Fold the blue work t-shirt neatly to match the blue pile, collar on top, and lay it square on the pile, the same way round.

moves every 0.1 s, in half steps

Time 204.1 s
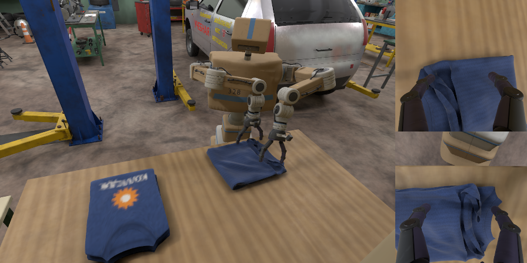C537 R575685483503600495596499527119t500432646i500568647e522602493 L592679438484587454408470474104t500561646i500441647e649599491

R485486498499500497500t500503500i500496500e479482500 L502488508503502499500t500495500i500512500
R483486497502500497500t500503500i500496500e479484500 L503486511t500494500i500511500
R483488497t500503500i500496500e479486500 L502486513503500499500t500493500i500512500
R483486497502500497500t500503500e479486500 L501484514504500498500t500492500i500512500
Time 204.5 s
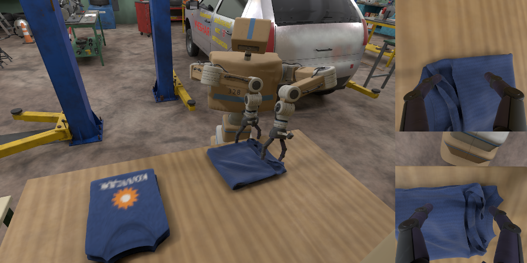C537 R572683482505600496596497527110t500436646i500562647e518599493 L593677439484588456408470474082t500553646i500455647e650598492

R480486498t500503500i500497500e477484500 L501486514t500492500i500512500
R479486497500500496500t500503500i500497500e474484501 L500486516503500499500t500492500i500512500
R479488497t500503500i500497500e472486500 L501488519503500499500t500492500i500512500
R478488494502500497500t500497500i500497500e473492498 L500488523504502498500t500492500i500511500
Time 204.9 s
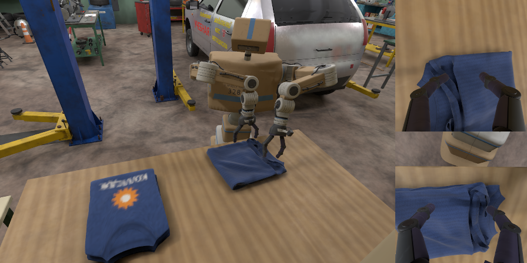C537 R568681481507600496596494527102t500440647i500559647e513595493 L593675442485589458408472474057t500543646i500469647e650596493

R476490493502500497500i500496500 L500490523504502498500t500489500i500505500
R476494493502500497500 L499492525505502499500t500488500i500504500
R475494495501500494500i500496500 L499494525505500499500t500488500
R472496493501500494500i500496500 L498496531506500497500t500497499i500507499
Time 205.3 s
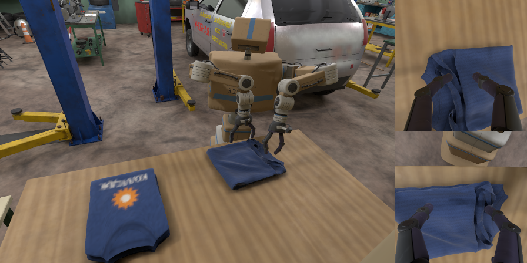C537 R563680479510599497596491527102t500436647i500555647e506595493 L593674447486591461407474474037t500529647i500476647e651594493

R468498491502500492500 L495496536509502496500t500488496i500520493
R465498489502500492500i500496500 L492496542512502495500t500495499i500505499
R463498488502500492500i500496500 L494496545512502495500t500487497i500512495
R463498488502500492500i500496500 L492498549511502497500t500502502i500489503
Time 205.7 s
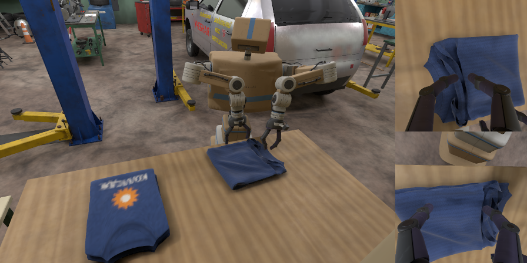C537 R557680476516599499595485527098t500436647i500551647e496596492 L592674455488594467406478474016t500520644i500488644e649592494

R463498488503500490500i500496500 L492498553511502497500
R467500490503500490500i500496500 L489498554510502494500
R471500490502500492500i500496500 L490498552510502494500
R479498492502500492500i500496500 L489496549511502497500e484484507
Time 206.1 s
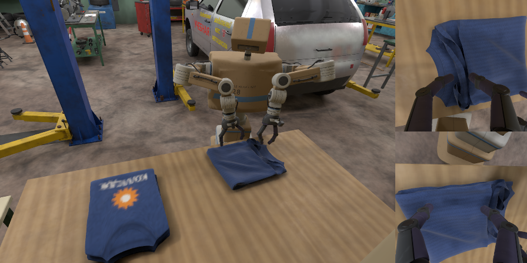C537 R550680474522598501594478526093t500436647i500546647e486599493 L590674466490596474405483474029t500523646i500478646e647591494

R485498494502500492500i500496500 L492496546511502497500e482478510
R492500498501500494500i500495500 L492498542509502496500e482484508
R498502499i500495500 L490500536509500496500e483494502
R502504501i500495500 L491502532508500498500
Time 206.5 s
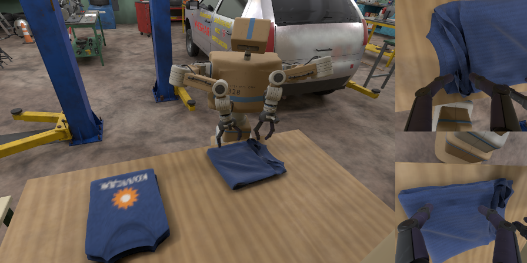C537 R548680472526596502593474526088t500436647i500541647e482600494 L588674474492598480405487473029t500523646i500478646e643587496

R502504501i500495500 L492504530506500497500
R502506501i500495500 L493506531506500497500
R502506501i500495500 L493506528506500497500
R501508503i500495500 L494506526505502499500
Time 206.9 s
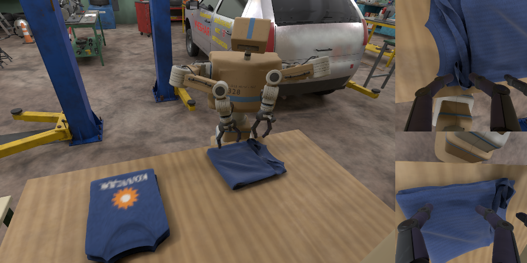C537 R548682472526596502593474526083t500436646i500535647e482601493 L586675480494599485404490473029t500523646i500478646e640588496

R501510503i500495500 L493506524505502499500
R501510503i500494500 L494508522505500499500
R502508501i500494500 L495508520504500498500
R502508501i500494500 L496508519504500498500
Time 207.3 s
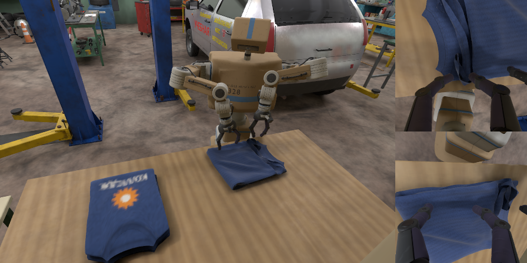C537 R548685472526596502593474526076t500436646i500529647e482603493 L585677484496599488404492473029t500523646i500478646e638589495

R501508503i500494500 L495506516
R501508503i500494500 L495506513503500499500
R501506503i500494500 L495506513504500500500
R502506501i500494500 L497506512
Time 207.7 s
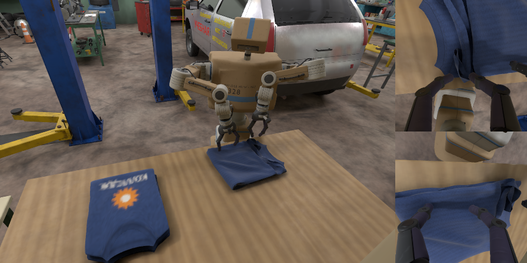C537 R548686472526596502593474526070t500436646i500523647e482604493 L584679486496599490404494473029t500523646i500478646e636590495

R501504503i500494500 L498504511503500499500
R501502503i500494500
Ri500494500
Ri500494500
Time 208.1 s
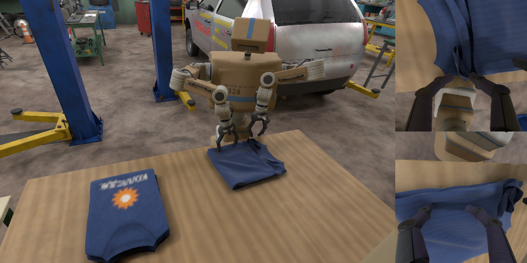C537 R548688472526596502593474526063t500436646i500515647e482605492 L583680488497600492404495473029t500523646i500478646e635591495

Ri500494500
Ri500494500
Ri500494500
Ri500494499
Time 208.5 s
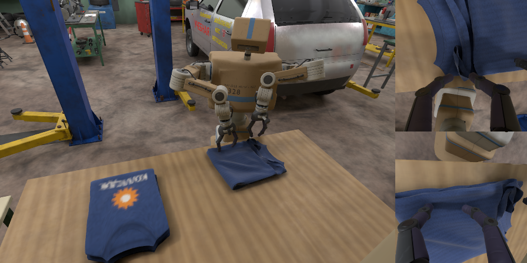C537 R548688472526596502593474526056t500436646i500508647e482605492 L583680488497600492404495473029t500523646i500478646e635591495

Ri500493499 L503498502
Ri500494500
Rt500512500i500496498
Rt500524500i500484491
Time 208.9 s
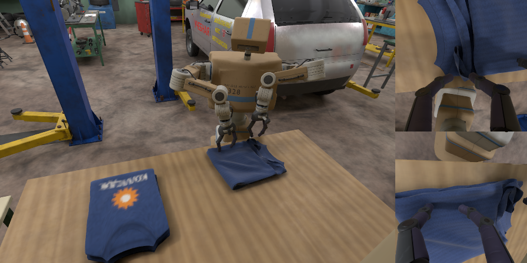C537 R548688472526596502593474526046t500439647i500501647e482605492 L584680488497600492404495473029t500523646i500478646e636591495

Rt500513499i500499500
Rt500507499
Rt500504499
R501500503t500505500 L501502503
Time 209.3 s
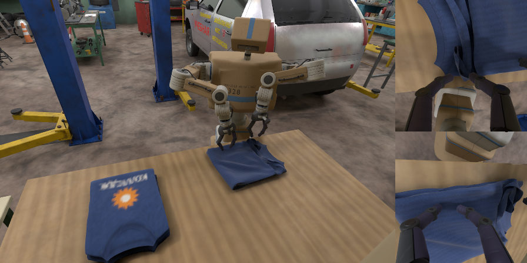C537 R548688472526596502593474526027t500455646i500499646e482605492 L584680488497600492404495473029t500523646i500478646e636591495

R501504503t500505500 L501508503
R501508503t500505500i500504500 L501516503501500498500
R502510501t500505500i500502500 L501518503
R502512501t500505500i500499500 L501520503
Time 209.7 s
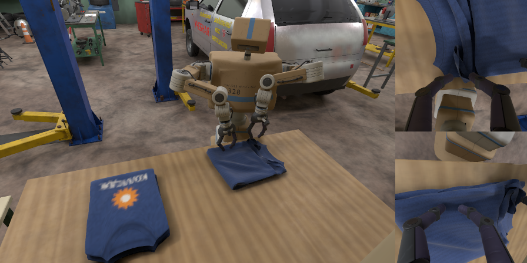C537 R548690472526596502593474526023t500462646i500502646e482606492 L583683488498600493404496473029t500523646i500478646e634593494

R501514503t500505500 L501520503502500501500
R501514503t500505500 L501522503503500499500
R501510503t500505500 L502520501
R502508501t500505500 L499514502
